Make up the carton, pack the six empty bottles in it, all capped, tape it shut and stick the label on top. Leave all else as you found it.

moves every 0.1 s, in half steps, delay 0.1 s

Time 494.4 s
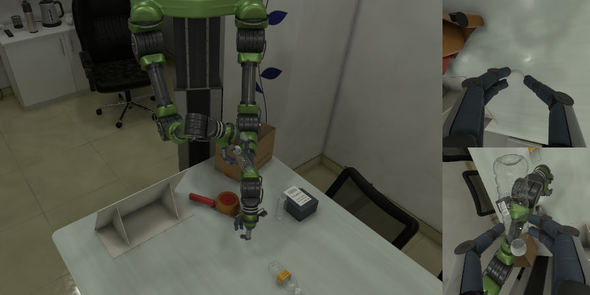C539 R526732529543590511417544465036t500473645i512527646m488527646e454738578 L534813503462590522530535411021t500520645i512483647m488481647e539743594

R522558651500478520500 L589366462514478581500
R520558651500478520500 L581362462507474578500
R520556651500480520500 L571360463504470570500
R520556651500480518500 L558360458504468564500
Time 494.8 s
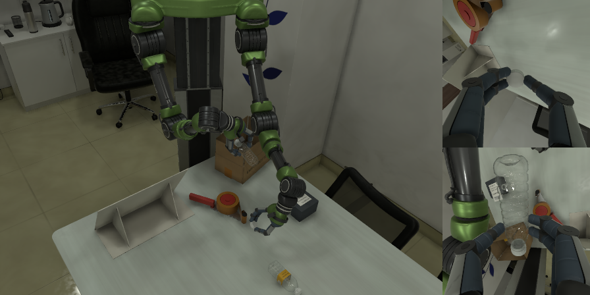C539 R529740551532594515417535456036t500473645i512527646m488527646e456746592 L545793497429568519525550417021t500520645i512483647m488481647e555732583

R520556649500482518500 L544362456505468556500
R520558649499480516500 L528364453510468547500
R520558649499482516500 L509366449513470537500
R518558651497482514500 L491368445519472528500
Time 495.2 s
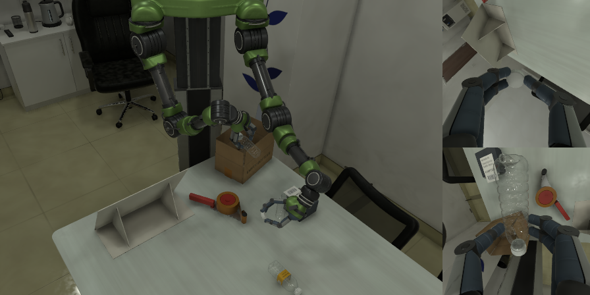C539 R533750575521596517419527448036t500473645i512527646m488527646e455751605 L551771489411544507524560424021t500520645i512483647m488481647e564722578

R518558651497482514500 L472374440522472518500
R516556651495482513500 L456378436527474510500
R516558649495482511500 L441384431528474501500
R516558649495482509500 L431388428530472493500
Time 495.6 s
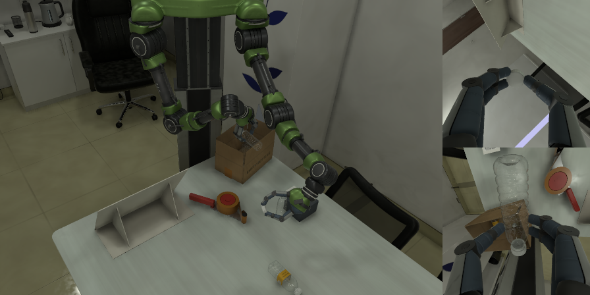C539 R536761602511598516424518438036t500473645i512527646m488527646e453755616 L545749477407537498530573439021t500520645i512483647m488481647e563714571

R516558649495482509500 L423394425527470485500
R516558651493482507500 L417396423524466480500
R516558651492482505500 L414400422518462476500
R514560651490482501500 L412404422512456473500
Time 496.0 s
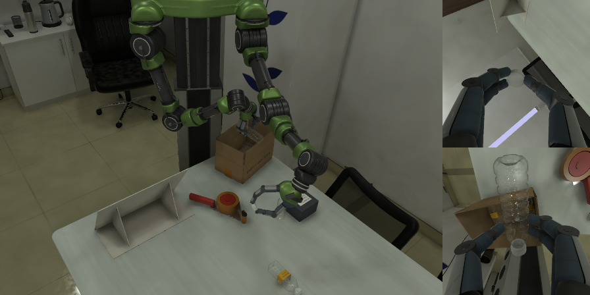C539 R539769623506599513429513431036t500473645i512527646m488527646e450757625 L534735465412546489546576454021t500520645i512483647m488481647e555704564

R514560651490484499500 L409408424504452474500
R512560652490484497500 L403412429494448476500
R510550626492486497500 L416428443488454483500
R506532582 L445456465
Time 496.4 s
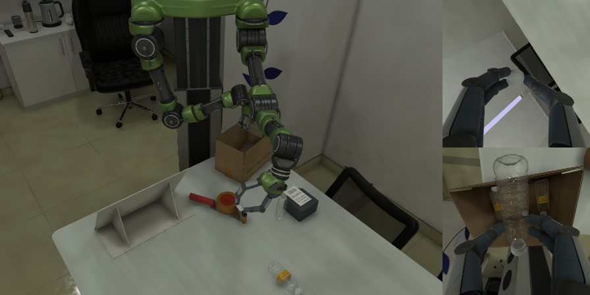C539 R542779646505600507435509424036t500473645i512527646m488527646e448758632 L520721453425557466566569469021t500520645i512483647m488481647e543700560

R504514538498496498500 L474480484494484497500
Lt500487496i500513495m500514495
hold
hold
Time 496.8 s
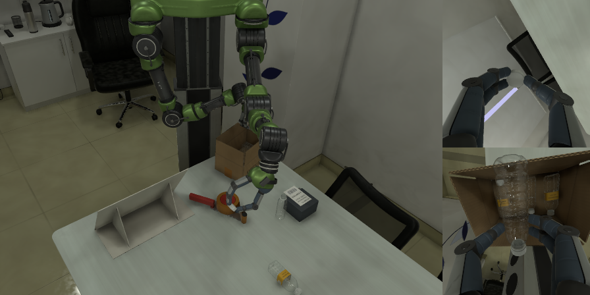C539 R542781650505600506437508423036t500473645i512527646m488527646e448758633 L517719450428557460569567472021t500521645i512483647m488481647e540701560

R490538501500498500500
R482576502
R482610504500498500500
R490620505
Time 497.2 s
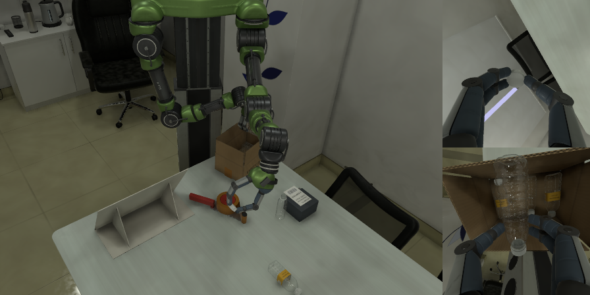C539 R541790651505600506438508422036t500473645i512527646m488527646e444759633 L517719450428557460569567472021t500521645i512483647m488481647e540701560

R499624506
R503626508
R503628510
R503628510
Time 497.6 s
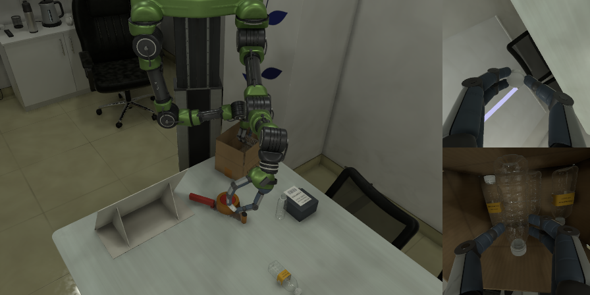C539 R541810652505600507438508422036t500473645i512527646m488527646e441759633 L517719450428557460569567472021t500521645i512483647m488481647e540701560

R505626510500500498500
R505620510
R503586508
hold
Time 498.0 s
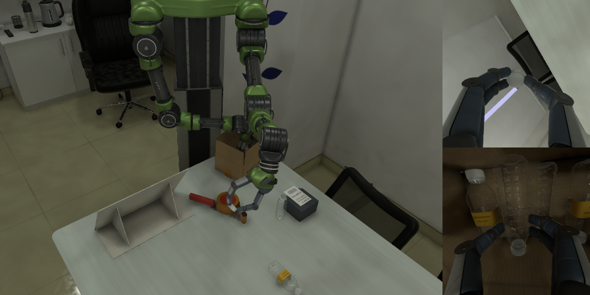C539 R542830653505600507438508422036t500473645i512527646m488527646e443759633 L517719450428557460569567472021t500521645i512483647m488481647e540701560

hold
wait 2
R498500500
R498504502
R498510502
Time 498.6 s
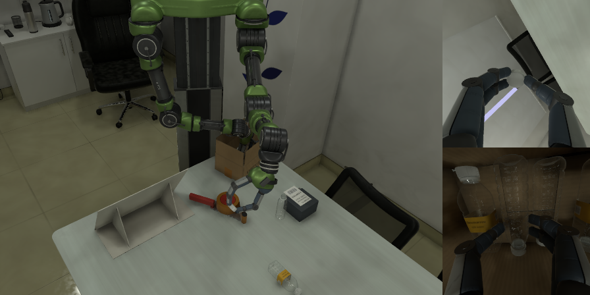C539 R542832653506600507438509422036t500473645i512527646m488527646e444759633 L517719450428557460569567472021t500521645i512483647m488481647e540701560

R498514502
R498514502
R498514502
R498514502
